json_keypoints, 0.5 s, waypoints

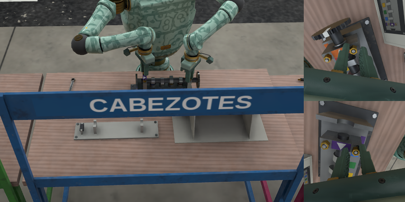R 376 -201 145, -2 0 -100, -99 -14 2, 20. L 492 -20 145, -1 0 -100, 60 -80 0, 20. Base. Camera 1720 -679 1359, -66 25 -70, 35 94 1
{"right": {"points": [377.5, -200.9, 264.6, 395.4, -198.3, 144.2, 355.6, -203.7, 144.9]}, "left": {"points": [492.5, -20.0, 265.0, 503.8, -36.3, 144.9, 479.9, -4.0, 145.0]}, "base": [0.0, 0.0, 0.000]}

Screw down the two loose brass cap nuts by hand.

{"right": {"points": [377.8, -201.8, 266.6, 380.8, -181.6, 146.6, 370.3, -220.4, 146.5]}, "left": {"points": [492.2, -19.5, 265.0, 511.4, -15.4, 144.9, 472.3, -24.9, 145.0]}}
